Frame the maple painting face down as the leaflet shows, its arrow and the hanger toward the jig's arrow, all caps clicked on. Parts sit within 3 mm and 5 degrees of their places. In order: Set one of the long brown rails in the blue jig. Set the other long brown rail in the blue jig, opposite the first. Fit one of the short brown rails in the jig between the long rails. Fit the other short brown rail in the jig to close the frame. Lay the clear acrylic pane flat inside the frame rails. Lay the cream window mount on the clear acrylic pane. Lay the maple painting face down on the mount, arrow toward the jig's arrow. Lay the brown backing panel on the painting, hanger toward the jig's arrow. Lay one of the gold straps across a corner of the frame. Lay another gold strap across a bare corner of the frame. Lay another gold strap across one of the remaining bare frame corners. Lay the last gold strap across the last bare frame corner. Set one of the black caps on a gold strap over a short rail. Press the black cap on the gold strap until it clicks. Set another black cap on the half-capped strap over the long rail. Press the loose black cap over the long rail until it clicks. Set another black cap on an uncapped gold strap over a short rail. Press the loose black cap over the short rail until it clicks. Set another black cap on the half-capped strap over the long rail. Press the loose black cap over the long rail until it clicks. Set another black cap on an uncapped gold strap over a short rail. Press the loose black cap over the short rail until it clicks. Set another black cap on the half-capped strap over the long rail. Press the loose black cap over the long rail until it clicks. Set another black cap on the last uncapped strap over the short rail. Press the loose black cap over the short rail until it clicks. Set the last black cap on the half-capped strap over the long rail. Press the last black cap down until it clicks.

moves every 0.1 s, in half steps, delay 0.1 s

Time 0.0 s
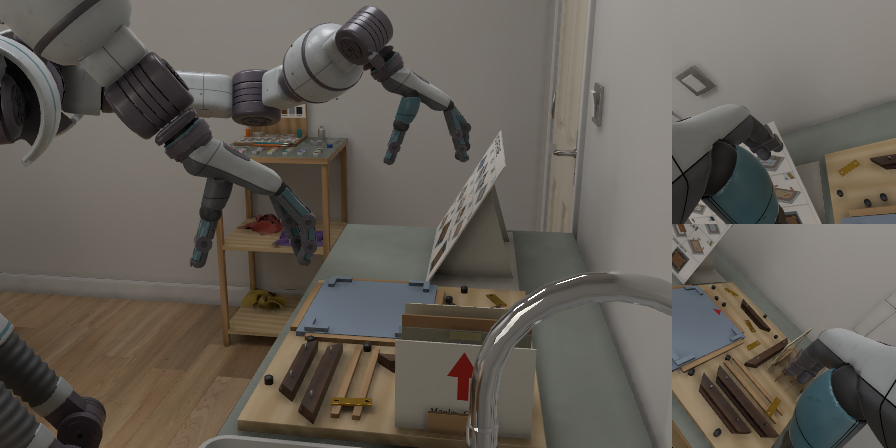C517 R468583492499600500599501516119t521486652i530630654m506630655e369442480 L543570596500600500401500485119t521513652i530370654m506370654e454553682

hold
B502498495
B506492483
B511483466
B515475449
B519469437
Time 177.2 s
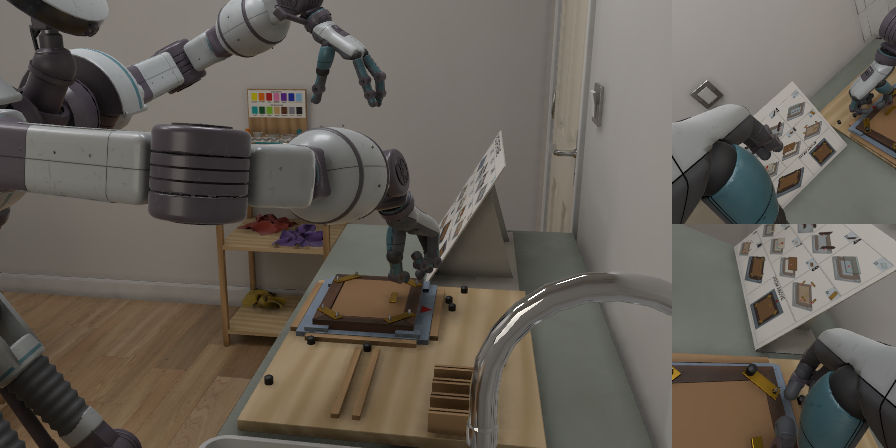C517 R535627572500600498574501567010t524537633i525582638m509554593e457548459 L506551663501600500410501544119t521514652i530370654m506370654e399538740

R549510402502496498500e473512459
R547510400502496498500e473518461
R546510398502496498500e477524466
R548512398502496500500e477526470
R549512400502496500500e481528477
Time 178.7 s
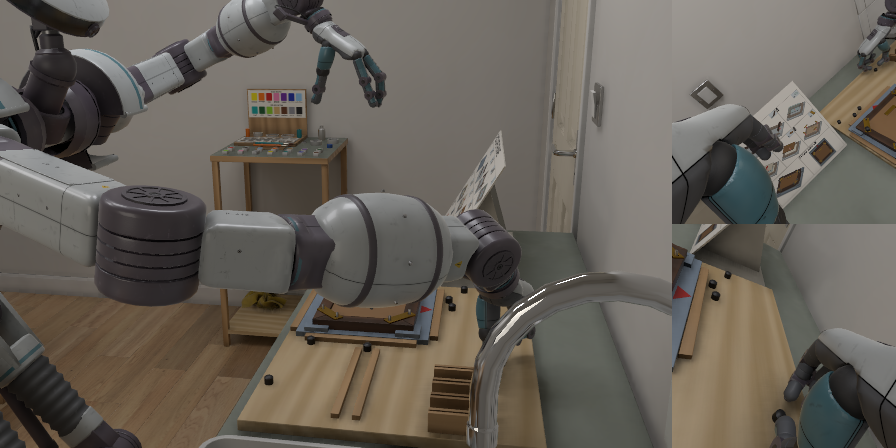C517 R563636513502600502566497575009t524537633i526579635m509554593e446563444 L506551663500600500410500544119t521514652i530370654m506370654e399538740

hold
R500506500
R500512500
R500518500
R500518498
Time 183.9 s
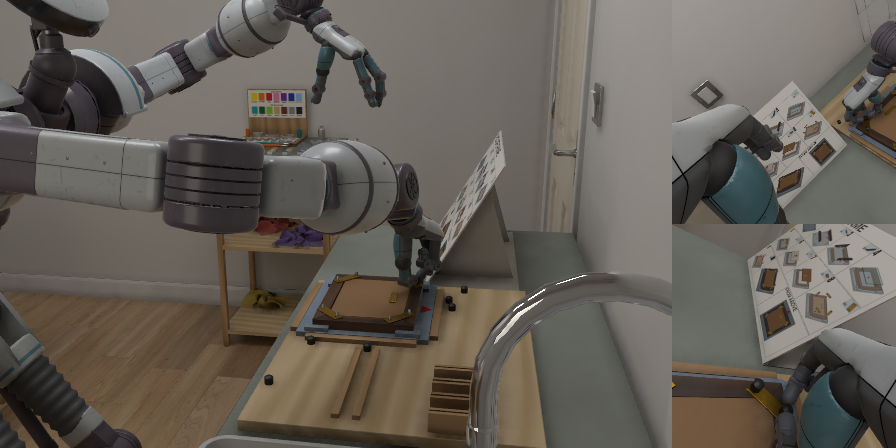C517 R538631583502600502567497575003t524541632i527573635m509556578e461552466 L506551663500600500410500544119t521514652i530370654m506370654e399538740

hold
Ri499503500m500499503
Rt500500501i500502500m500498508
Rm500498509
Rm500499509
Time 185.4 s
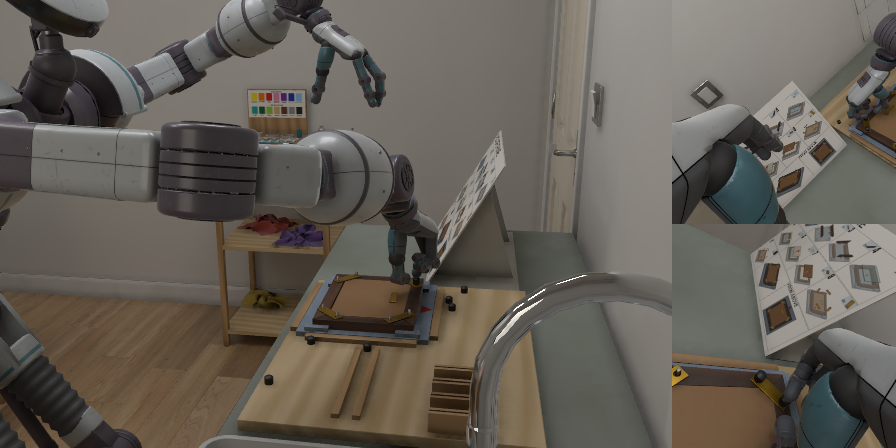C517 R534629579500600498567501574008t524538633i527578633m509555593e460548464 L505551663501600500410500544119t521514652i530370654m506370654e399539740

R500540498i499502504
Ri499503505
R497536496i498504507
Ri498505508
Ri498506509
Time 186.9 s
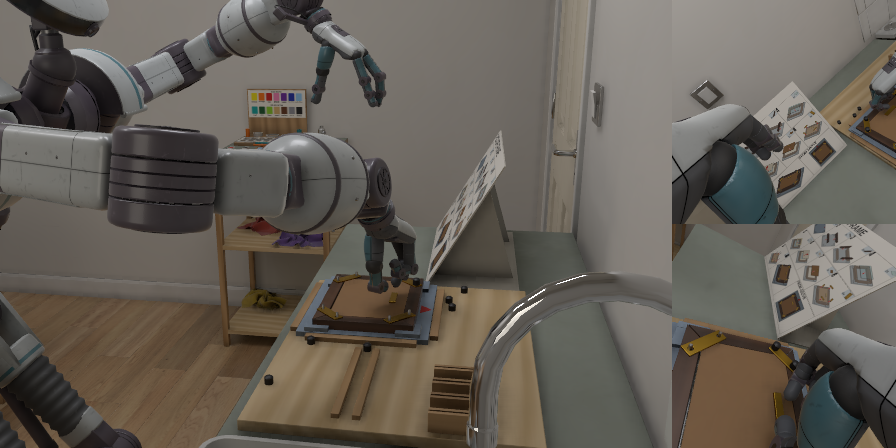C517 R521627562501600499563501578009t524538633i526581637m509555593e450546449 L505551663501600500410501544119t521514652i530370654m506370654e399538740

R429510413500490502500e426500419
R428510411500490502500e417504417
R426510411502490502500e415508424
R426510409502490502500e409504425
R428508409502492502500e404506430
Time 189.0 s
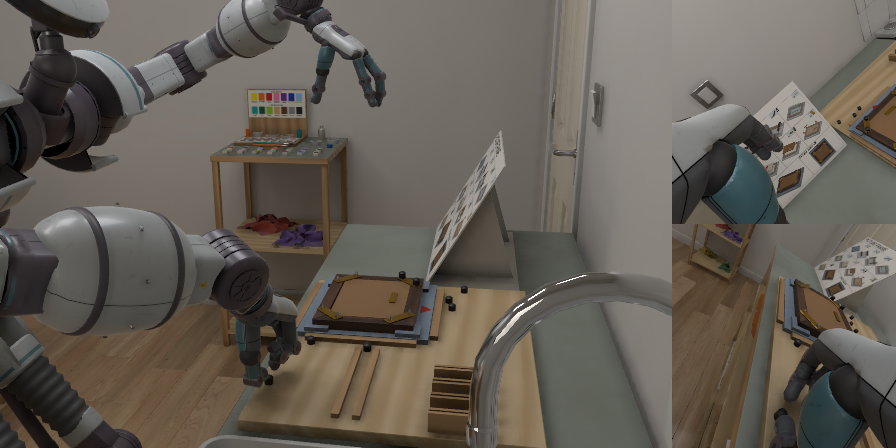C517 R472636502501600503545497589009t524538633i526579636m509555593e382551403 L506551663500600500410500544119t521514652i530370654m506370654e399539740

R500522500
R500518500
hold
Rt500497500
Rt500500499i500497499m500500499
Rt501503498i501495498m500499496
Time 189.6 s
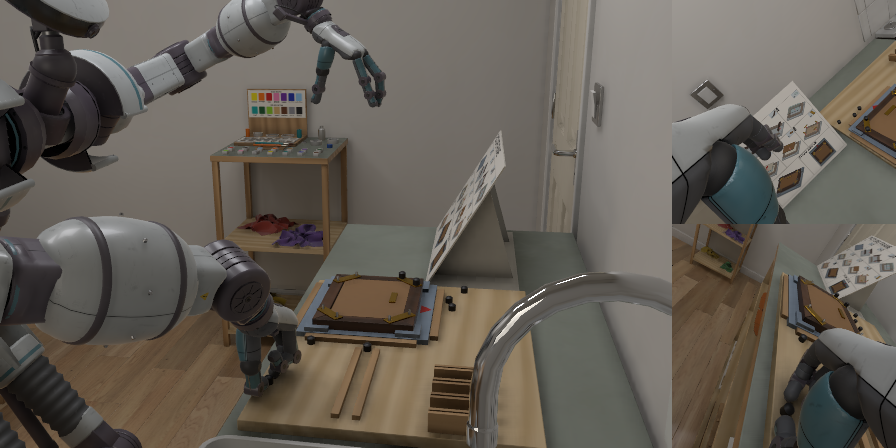C517 R472640502501600503544497590009t524537633i526579635m509555593e383553403 L505551663500600500410500544119t521514652i530370654m506370654e399539740

Rt501506498i501493497
Rm500500496
Rt500504500i500496500m500500496
Ri500498500m500500496
Rt500501501i500499501m500500496
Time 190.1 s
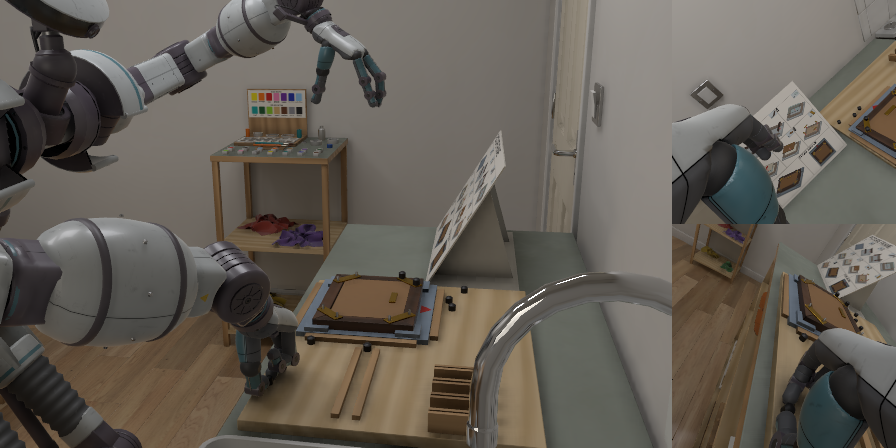C517 R471640502501600503544497590001t525542631i527573633m509554587e383553403 L506551663500600500410500544119t521514652i530370654m506370654e399539740

R502500500m500500496
Rt500501500m500500497
Rt500502500i500498500m500501498
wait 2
Rt500503499i501497499m500500499
R508490507t500504499i501496499
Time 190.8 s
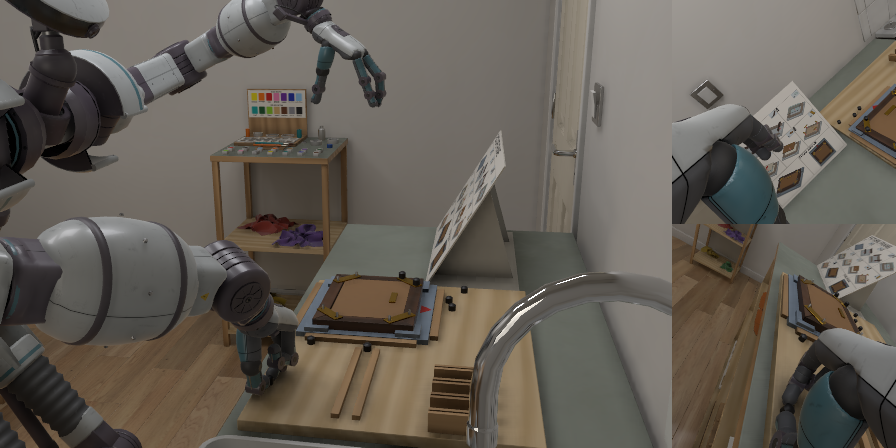C517 R472640502501600503544497590001t525542632i527573635m509555581e383553403 L506551663500600500410500544119t521514652i530370654m506370654e399539740

R519476514500502500500t500503499m500501498
R544470534500504500500t500502499i500498499e552486516
R566476552500506500500m500500501e581484526
R582480569500506500500e606484539
R588482571500506500500
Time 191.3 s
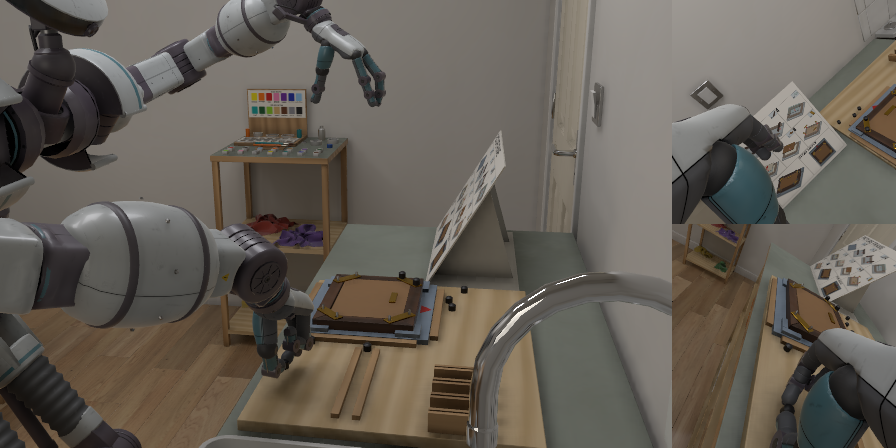C517 R479635508501600503547497588001t524542632i527572635m509556580e392551406 L505550663501600500410500544119t521514652i530370654m506370654e399538740

R591480573500506498500t500503499i500497499
R591480573500508498500i501496498m500500499e601488552
R591480573500508498500t501504499m500500498e598486557
R591480573500508498500t501505498e592488560
R586480570500506498500t501506498i501495498e584490562
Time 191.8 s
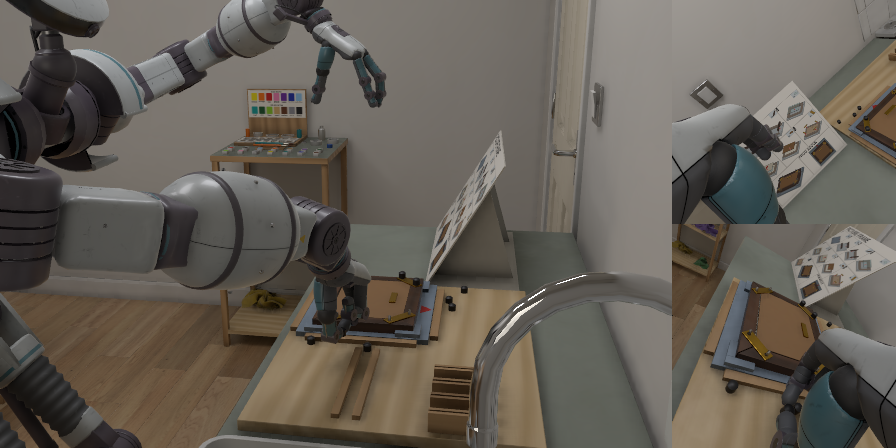C517 R502631527501600502552498586001t524542632i527572635m509555580e419548419 L505551663500600500410500544119t521514652i530370654m506370654e399539740

R579484563500506498500e573492558
R563490548500506498500t501506498i501494497m500501499e557496549
R544500534i501493497e540502537
R522504518502502498500e518502517
Rt501505498i501494497
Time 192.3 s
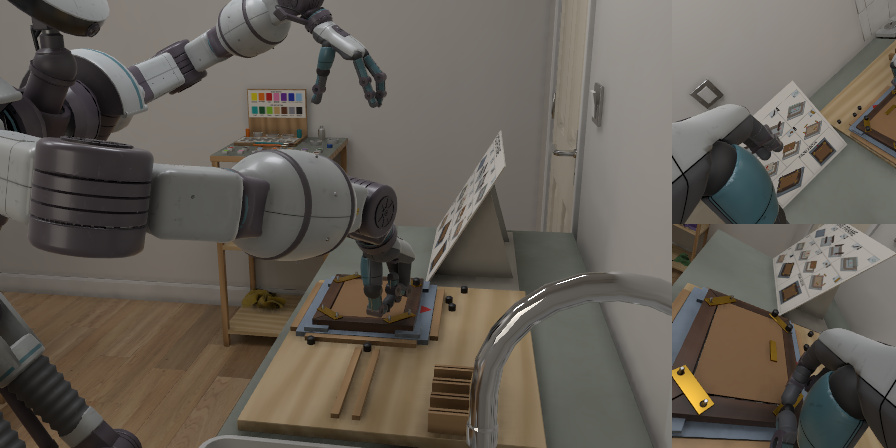C517 R520628541501600502556498583000t524543632i527572635m509556579e436546432 L506551663500600500410500544119t521514652i530370654m506370654e399538740

Rt500503499i500496498
R500500498t500502500i500497499m500499501
Rm500499502
R500502500t501503499
R500508500m500500502
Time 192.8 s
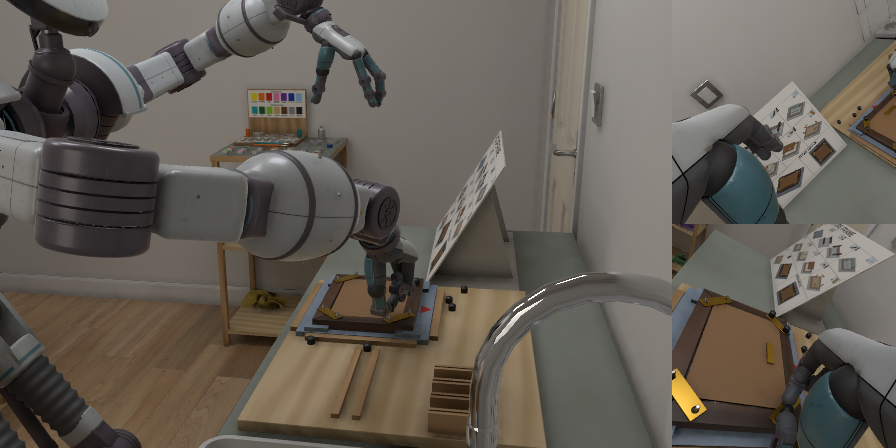C517 R521628542502600503556497583001t524542633i527572635m509555579e437547433 L506551663500600500410500544119t521514652i530370654m506370654e399538740

R498512500
R498512500498500498500
R498512500
R500512500
R500512500
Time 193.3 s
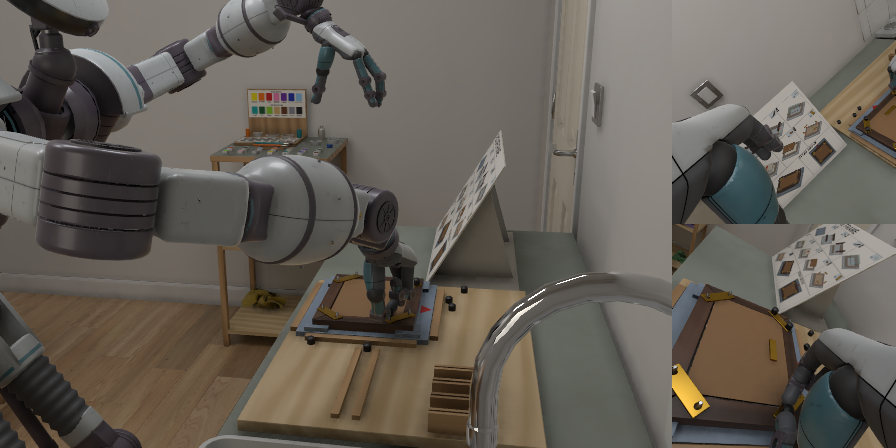C517 R521630542502600502556497583001t525542633i527572635m509555581e437547433 L506551663500600500410500544119t521514652i530370654m506370654e399538740

R500508500
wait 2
Rt500502499
Rt500501500i500499500
R500500500t500499500i500501500
hold
Rt500499500i500501500
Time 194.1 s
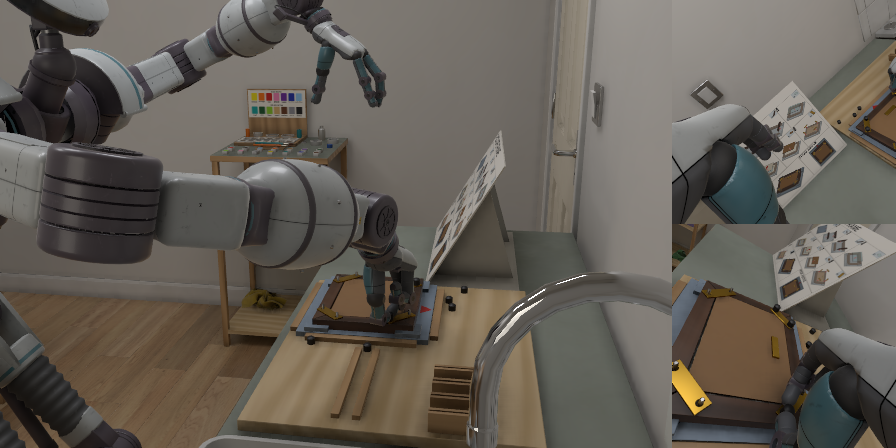C517 R521632542502600502556497583002t524541633i527573635m509555581e437548433 L506551663500600500410500544119t521514652i530370654m506370654e399538740

Rt500499500i500501500
Rt500497500i499503500
Rt500495500i499504500
Rt500497500i499504500m500500502
Rt500499500i500503500m500499506
Rt500501500m500499508
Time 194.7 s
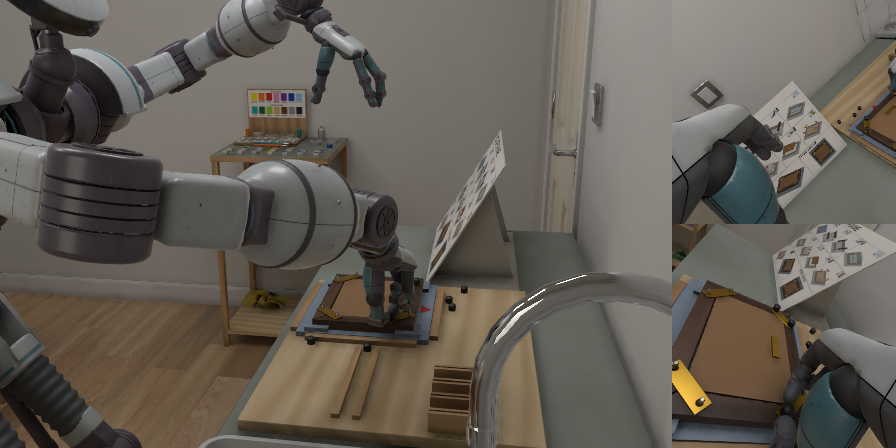C517 R521632542502600502556497583009t524537633i526578635m509555583e437548433 L506551663500600500410500544119t521514652i530370654m506370654e399538740

R500498500m500500507
R500496500m500500505
R500488498m500500503
R499478496500500502500
R494478489497500505500m500500501
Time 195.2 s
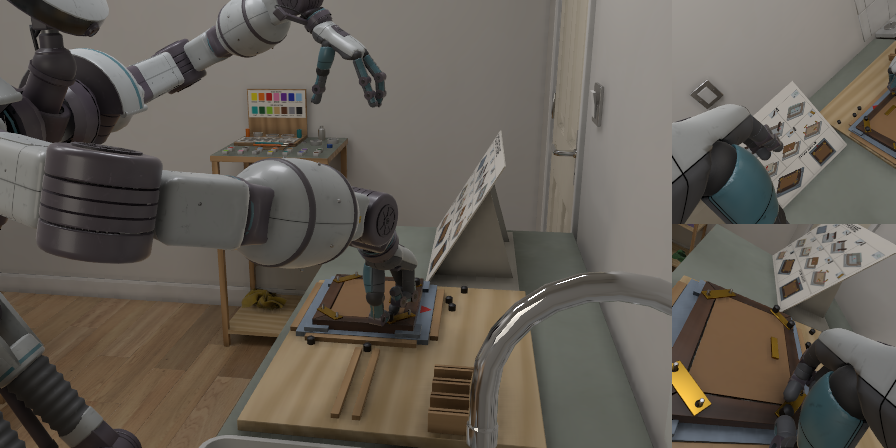C517 R521630542502600502556497583008t524538633i526579635m509554592e437547433 L506551663500600500410500544119t521514652i530370654m506370654e399538740

R487488478493500506500
R487502478493500506500
R492512483e498492498
R496522493498500502500e505498505
R499528496e502506502
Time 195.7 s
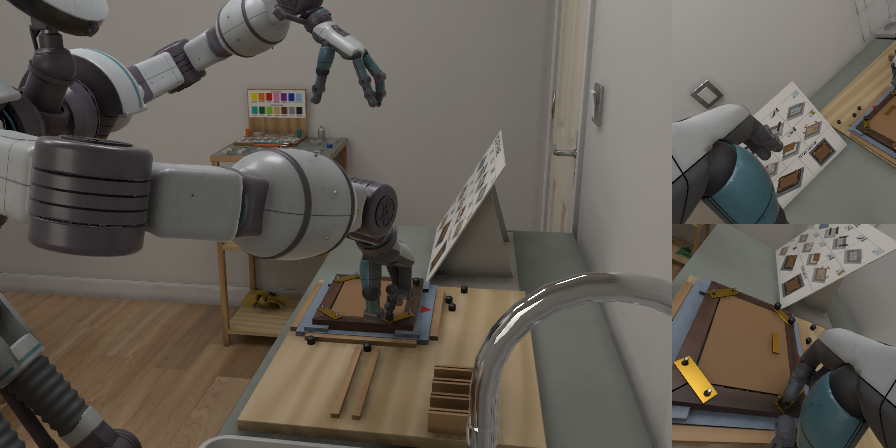C517 R518629538499600498556502583008t524538633i527579635m509554593e435545432 L505551663500600500410500544119t521514652i530370654m506370654e399538740

R500536498e505516503
R499540496e508518507
R499540494496500503500i498504505e508514507
Ri498505507e505512505
R496536493
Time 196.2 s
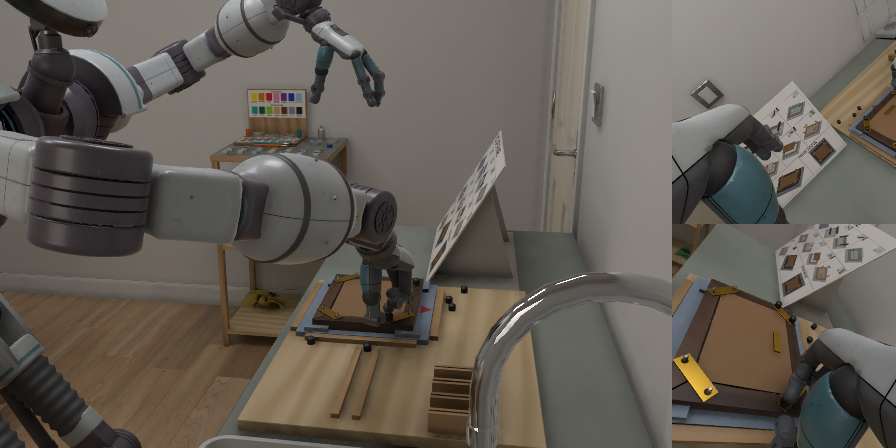C517 R519630538500600499556501583006t524538633i527575630m509554593e436546432 L505551663501600500410501544119t521514652i530370654m506370654e399539740

Ri498507508
Ri497508509
R498528492i497509510
R499508494i497510511
R502490498495504503500i497511510
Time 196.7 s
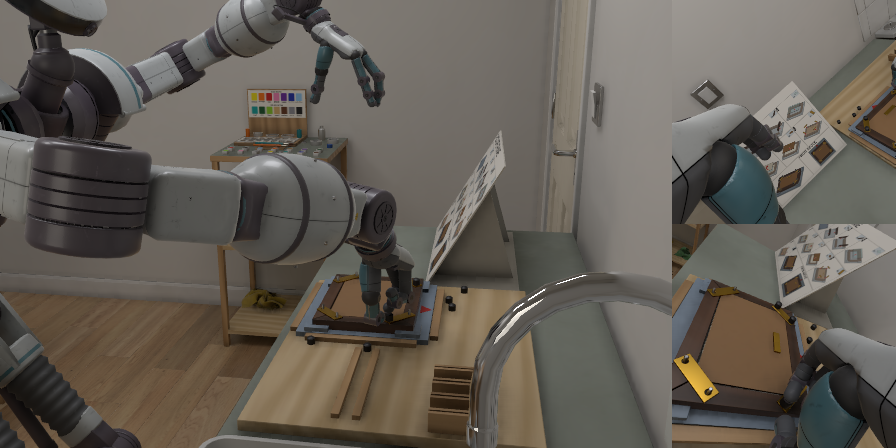C517 R519630538500600499556501583006t524538633i527575632m509554593e435547432 L505551663501600500410501544119t521514652i530370654m506370654e399538740

R510482508496512503500i497510508
R521480520498520500500
R530488535498530500500i499505501e531470532
R533494542500538500500i501495495
R534498546500542500500i502493494
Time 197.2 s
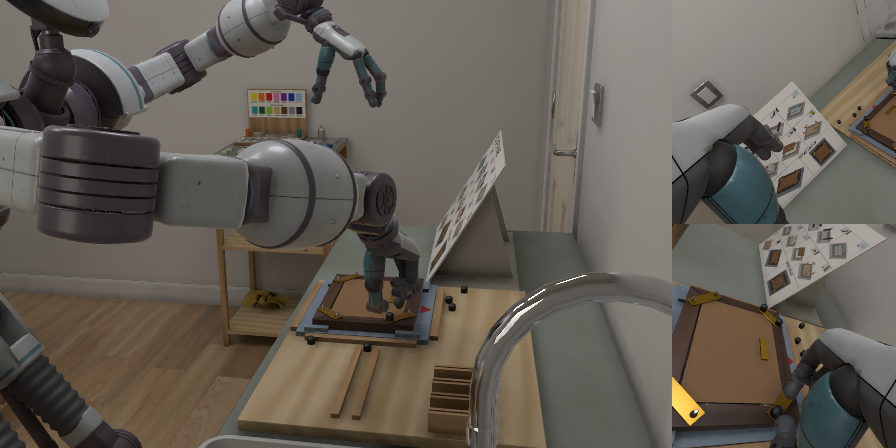C517 R522626541498600498566503575012t524538633i524586642m509554593e438542435 L506551663500600500410500544119t521514652i530370654m506370654e399539740

R536498544500542498500
R538500543499542496500i501497498
R536502544499542496500
R536500546500542498500
R536500546500542498500e540506555
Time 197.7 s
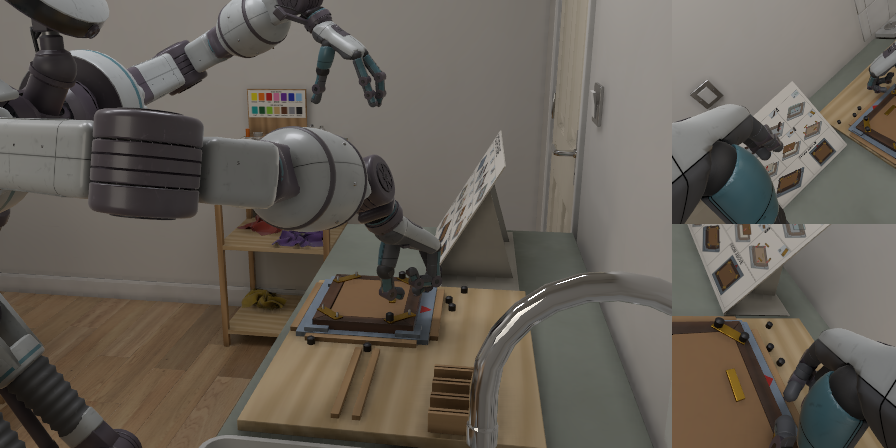C517 R531626552498600499589502546008t524538633i526579636m509554593e448541446 L506551663500600500410500544119t521514652i530370654m506370654e399539740

R536502546500542498500e541506561
R536500546499542496500e543508567
R534502546499542496500e541508569
R536500546499542496500e540506573
R536500546500542498500e539506578
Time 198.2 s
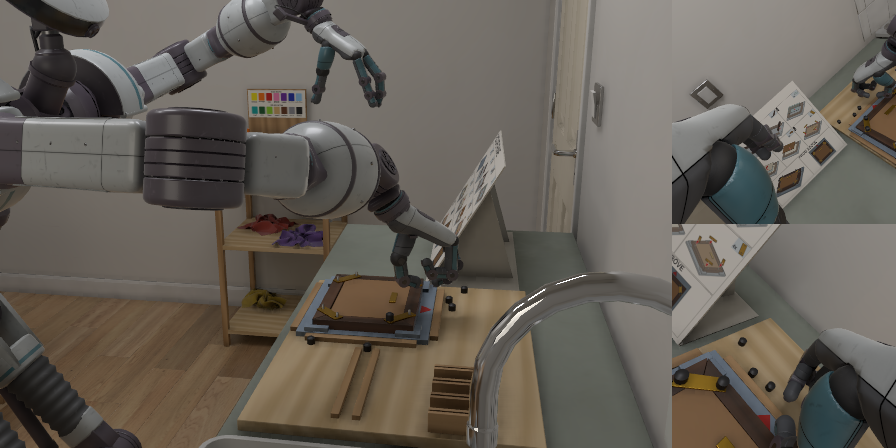C517 R540626563499600500599501511008t524538633i526579636m509554593e458543461 L506551663500600500410500544119t521514652i530370654m506370654e399539740

R534502546498542498500e538508582
R534502546498540498500e534508583
R536502546498540498500e533508589
R536502546499542496500e529510590
R534508546497542496500e526514595
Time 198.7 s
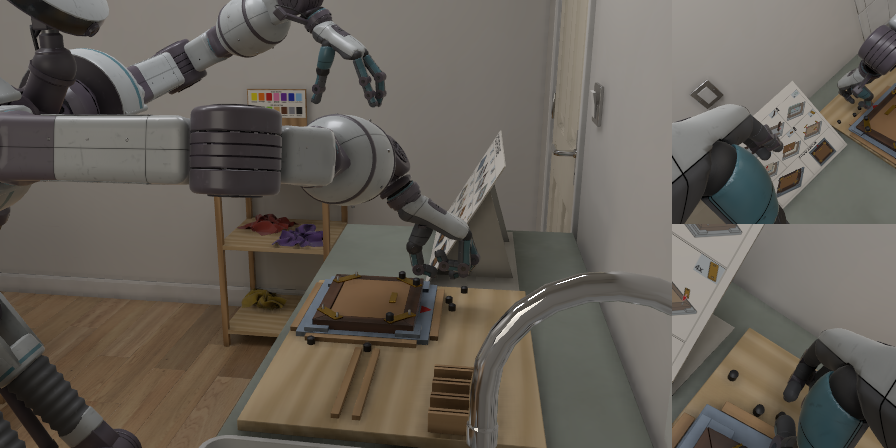C517 R549626575500600500597500475008t524538633i526579636m509554593e467545482 L506551663500600500410500544119t521514652i530370654m506370654e399538740

R536512546498542498500e523518601
R534524546498540498500e519534602
R533534542498538498500e511554594
R528536535498532498500e507566584
R519538525500522498500e500568557
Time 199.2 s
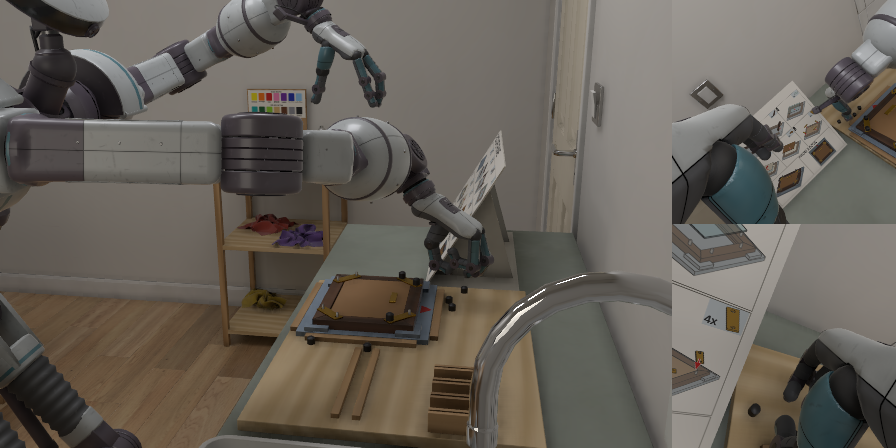C517 R558630586501600499582498443008t524538633i526579636m509554593e473552506 L506551663500600500410500544119t521514652i530370654m506370654e399539740

R509534514500514498500e497558535
R505520505e497532517
R500508500
hold
hold
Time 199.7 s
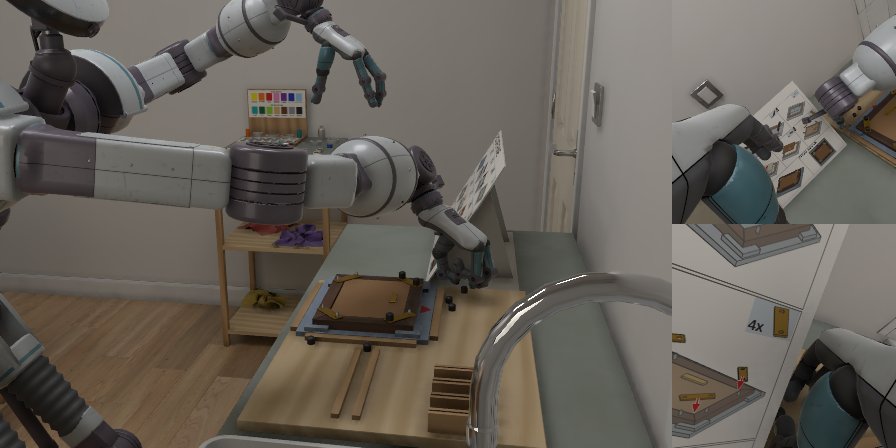C517 R561636589502600499574498433008t524538633i526579636m509554593e473563515 L506551663500600500410500544119t521514652i530370654m506370654e399539740

R502508500e498514500
R502516502e496524503
R502522502e497530505
R502518502e496526503
R502514500e496520503
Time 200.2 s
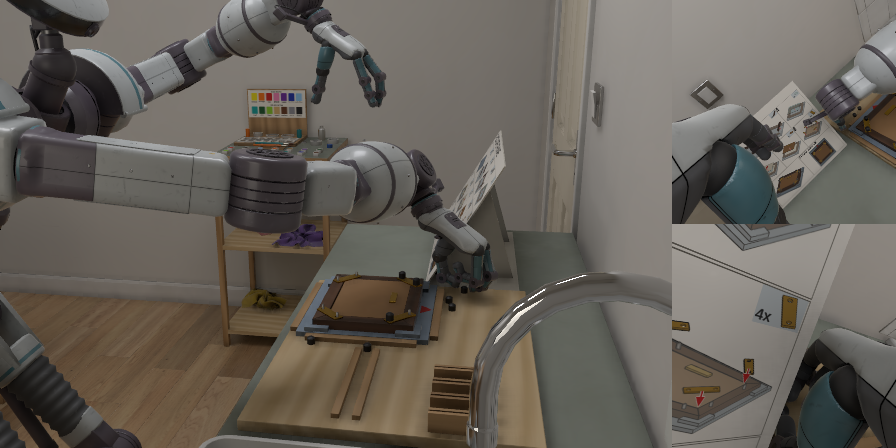C517 R561638589502600499575498433008t524538633i526579636m509554593e472567515 L506551663500600500410500544119t521514652i530370654m506370654e399538740

R500512500
hold
hold
Rt500499500
Rt500501500i500498500m500500499
Rt500503499i500496499m500499496
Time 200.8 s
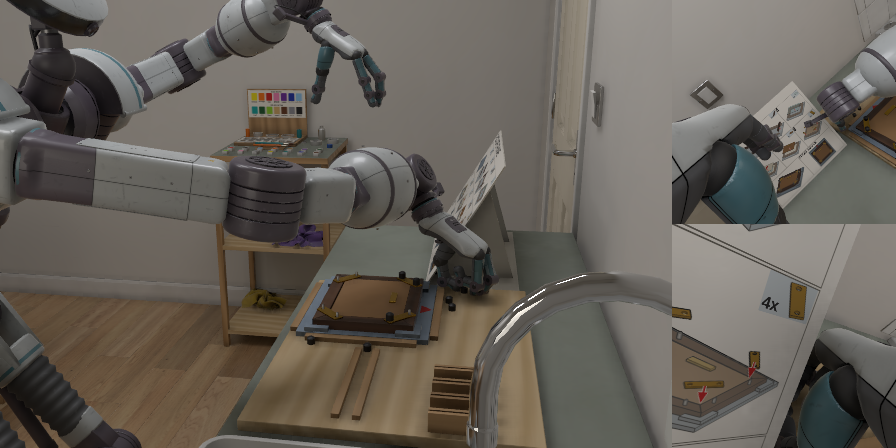C517 R561640589502600499574497433008t524538633i527578635m509554593e472569516 L505551663500600500410500544119t521514652i530370654m506370654e399538740

Rt501505498i501494498
Rt501506498i501494498m500500496
Rt501505499i501496499m500500496
R502504500t500504499i500496499m500500496
Rt500504499m500500496
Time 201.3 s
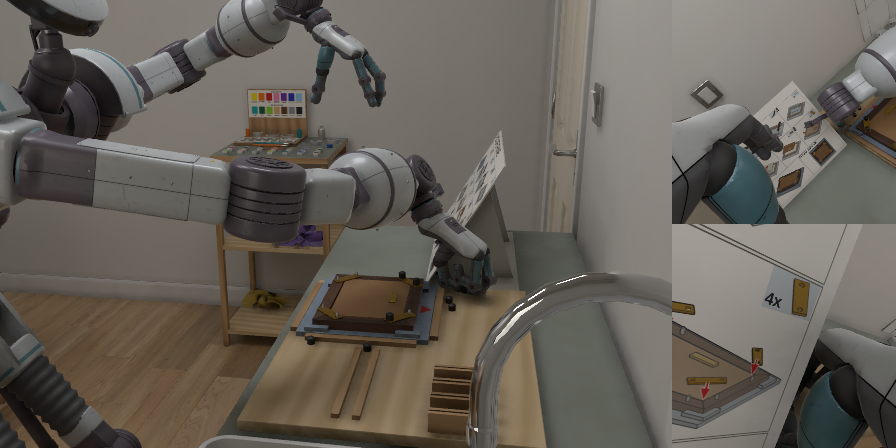C517 R561640589502600499575498433001t525542631i527573633m509554586e472570516 L505551663500600500410500544119t521514652i530370654m506370654e399538740

Rt500505499i500496499m500500496
Ri501496499m500500496
Ri501495499m500500497
R497496496t501505499m500501498
R494478493
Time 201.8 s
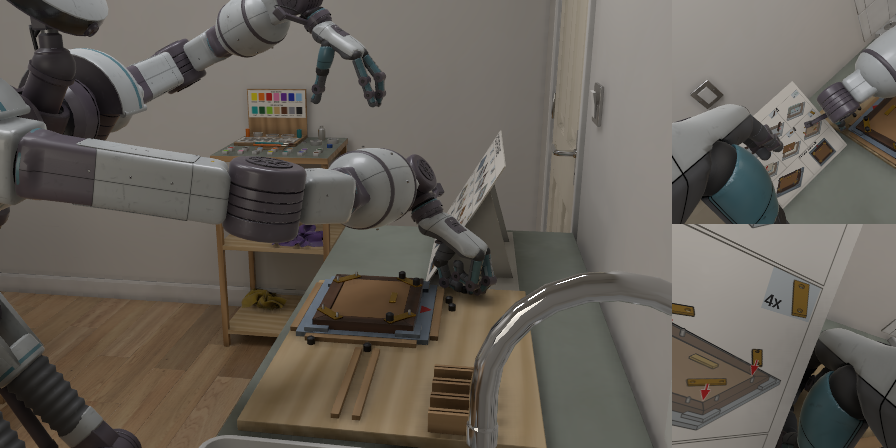C517 R561640589502600499575498433000t524543632i527572634m509554580e472570516 L505551663500600500410500544119t521514652i530370654m506370654e399538740

R486456481t501506498i501494498m500502498
R471442461
R455446440e496468413
R444460426e489474400
R438474417e482482393
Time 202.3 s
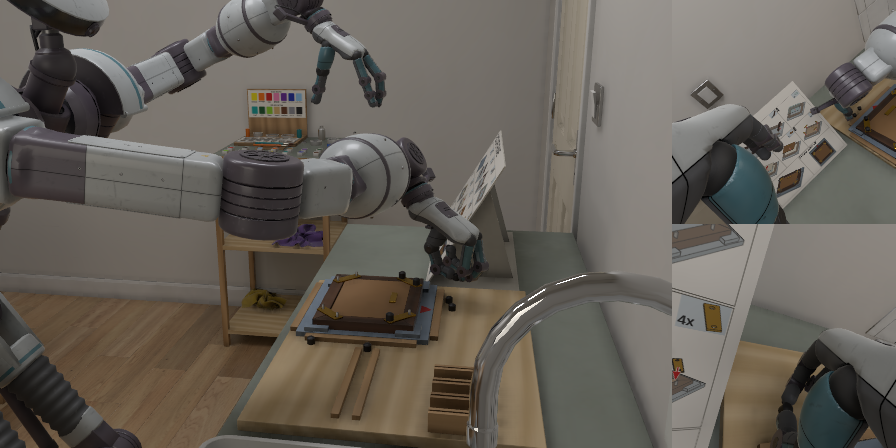C517 R554629581503600499575497433000t524543632i527572634m509556578e472565504 L506551663500600500410501544119t521514652i530370654m506370654e399538740

R435490414e475494393
R433498412498500502500e470500394
R433502412e467500399
R435500415e464498407
R441502422e464498418
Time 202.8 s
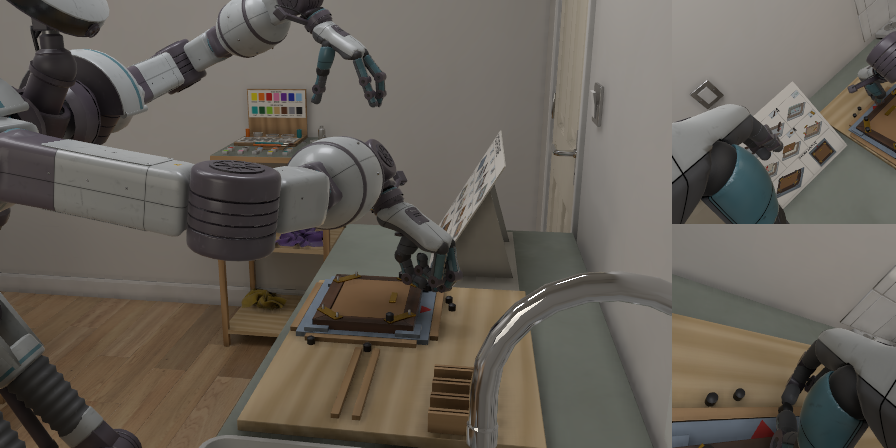C517 R538627559504600499575496434000t524543632i527572634m509556578e465563477 L506551663501600500410501544119t521514652i530370654m506370654e399538740

R452504438e468500435
R466512456e476504456
R481512475
R492510489
hold
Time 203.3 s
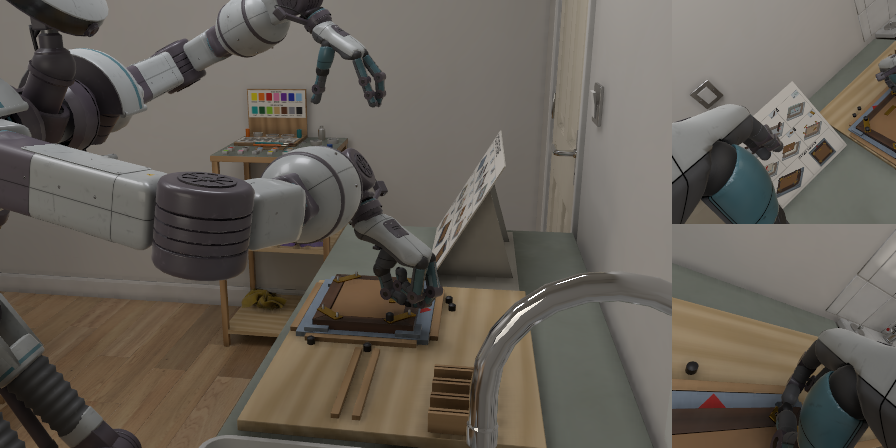C517 R529628547503600499575497434000t524543632i527572634m509556578e458563462 L506551663500600500410500544119t521514652i530370654m506370654e399538740

hold
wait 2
R502504500
R504508501498500500500
R504510501
R502510502
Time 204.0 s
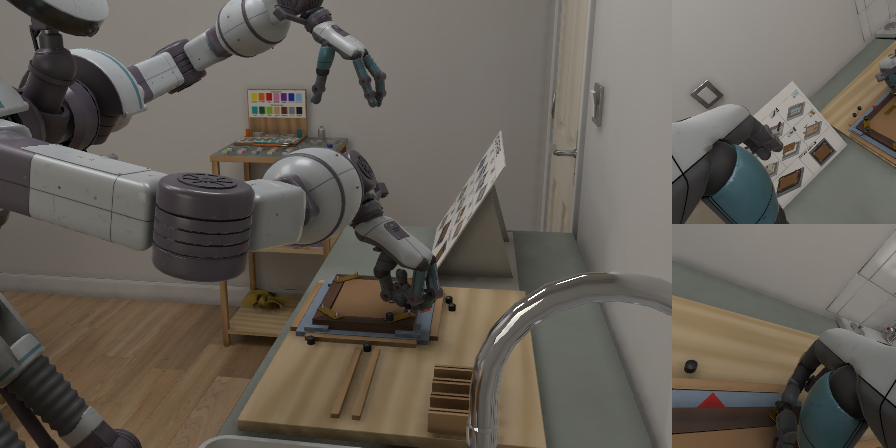C517 R529629547502600498575497433000t524543632i527572634m509556578e458564462 L506551663500600500410500544119t521514652i530370654m506370654e399538740

R502508500
R500508498
hold
hold
hold
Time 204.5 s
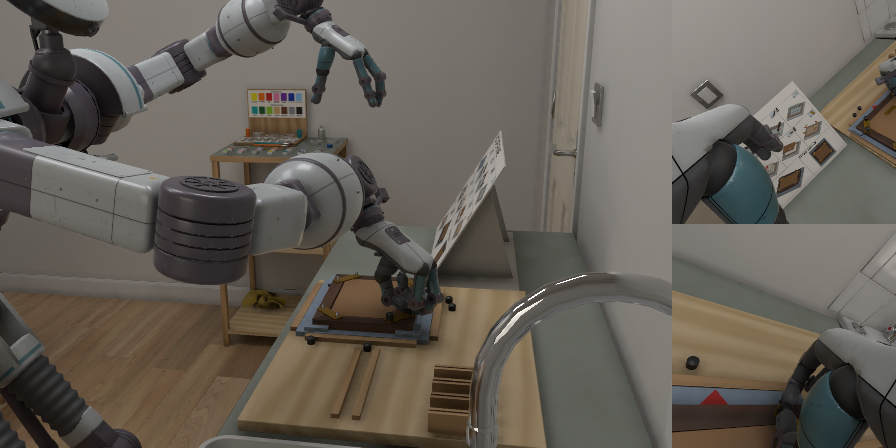C517 R529631547502600498575497434000t524543632i527572634m509556578e458565463 L506551663500600500410500544119t521514652i530370654m506370654e399538740

Rt501505499i501495498
Rt500502499i500498499
Rt500499500i500501500
hold
Rt500499500i500501500
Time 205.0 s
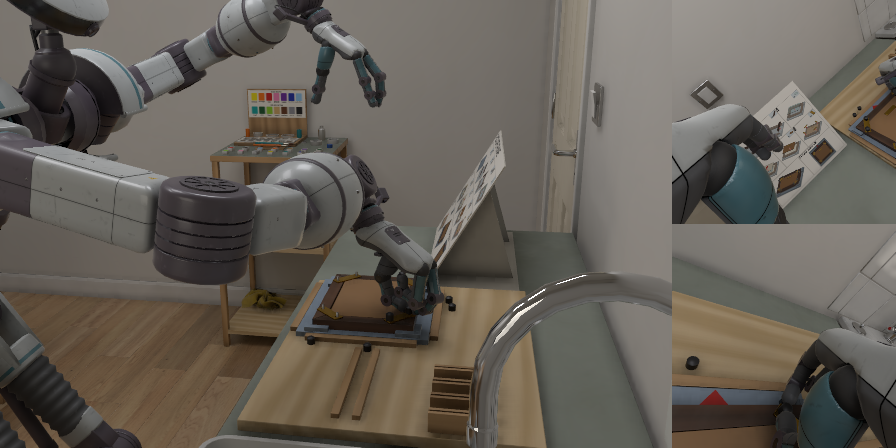C517 R529631547502600498575497434002t524542633i527573635m509556578e458565463 L506551663500600500410500544119t521514652i530370654m506370654e399538740

Ri500501500
Rt500497500i499503500
Rt500496499
Ri500503500m500500501
Rt500499500i500502500m500499506
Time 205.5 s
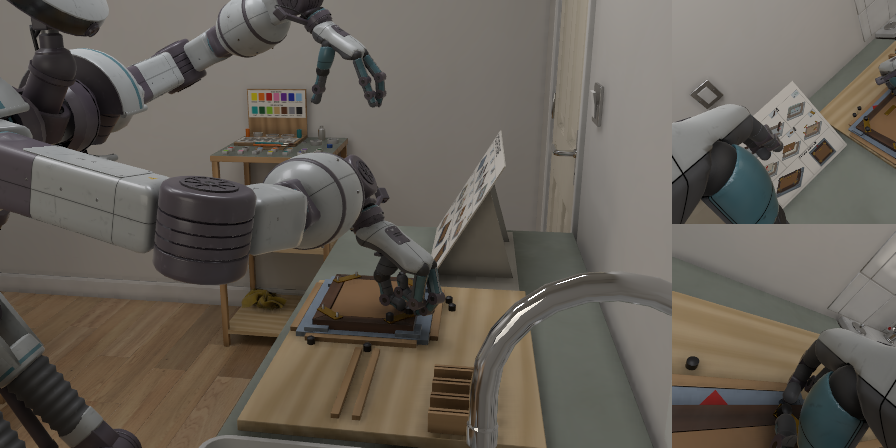C517 R529631547502600498575497434007t524538632i527576635m509556578e458565463 L506551663500600500410500544119t521514652i530370654m506370654e399538740

Rt500500501m500500507
R500498500i499501500m500500507
R500496502t500500501m500500507
R500484502m500499506
R496476503500500502500m500499505
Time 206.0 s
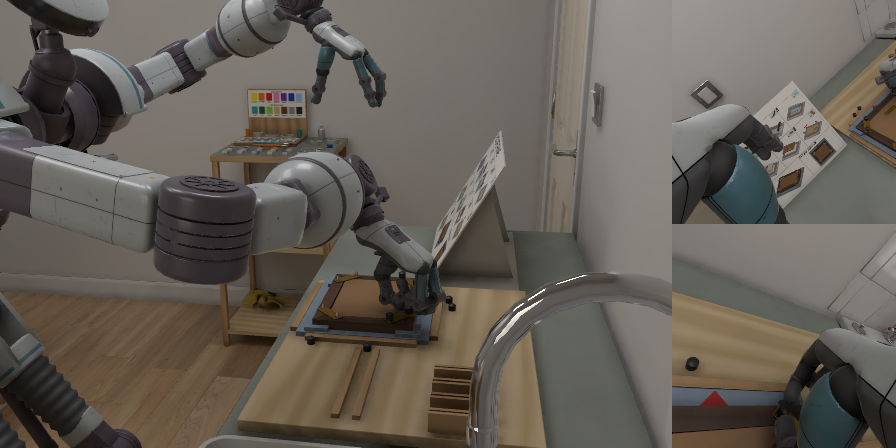C517 R529631547502600498575497434009t524538633i526578635m509555589e458565463 L506551663500600500410500544119t521514652i530370654m506370654e399538740

R488478511505502505500
R479492519508502507500e503496504
R483506518506500507500e503502504
R490514512
R495522505502500502500
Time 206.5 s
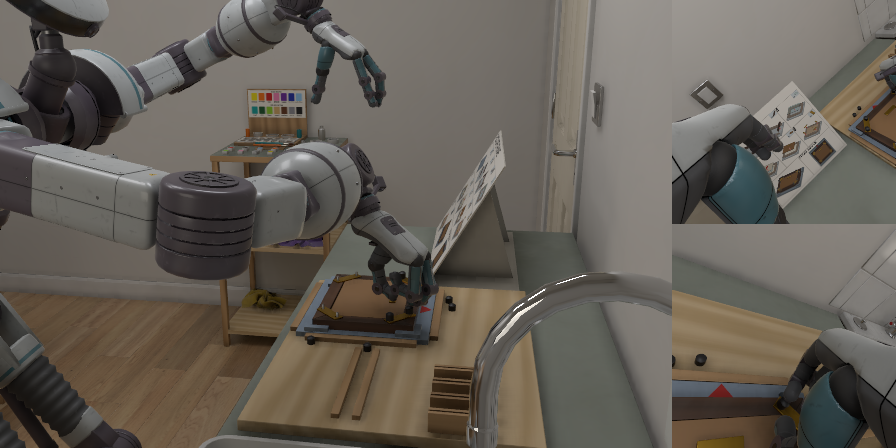C517 R526628550498600501574502433008t524538633i526578635m509554592e459563463 L505551663500600500410500544119t521514652i530370654m506370654e399538740

R498526502i500501501
R500534498
R498538500i499503504
R498538500
Ri498505507
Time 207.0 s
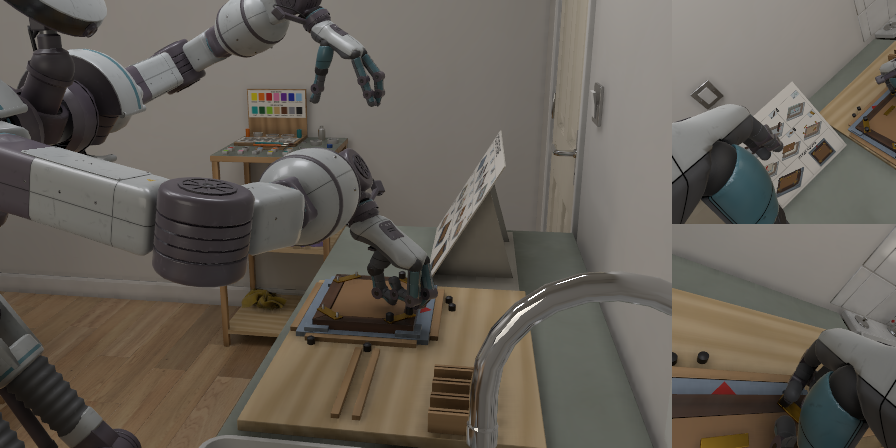C517 R526630550500600502574501433007t524538633i527576631m509554592e458566463 L505550663501600500410501544119t521514652i530370654m506370654e399539740

Ri498506508
hold
Ri498507509
R496526503i497508510
R496508503i497509510
R491492498500496508500i497509509e499486494
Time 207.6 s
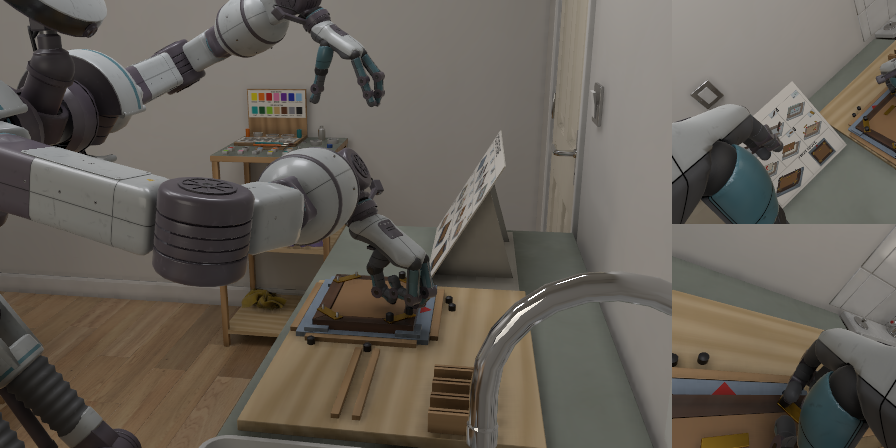C517 R526629551501600502574500433007t524538633i527577634m509554592e458566463 L505551663501600500410501544119t521514652i530370654m506370654e399539740

R481480490499492506500i498509507e492478481
R459478480500486502500e479478459
R433486471500476500500i499503501
R413496465500468498500i501495495
R406498462500464498500i502493494e439494413
